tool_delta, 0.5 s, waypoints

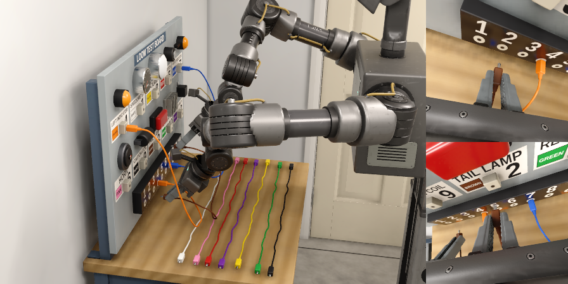R -90 696 1641, -68 73 1, 20 17 97, 13. L -114 789 1494, -63 73 26, 19 -17 97, 13. Base. Camera 890, 0 39 92, 100 0 0

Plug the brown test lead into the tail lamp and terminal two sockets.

R505502506500500501487 L503500506500500499487 B500500500
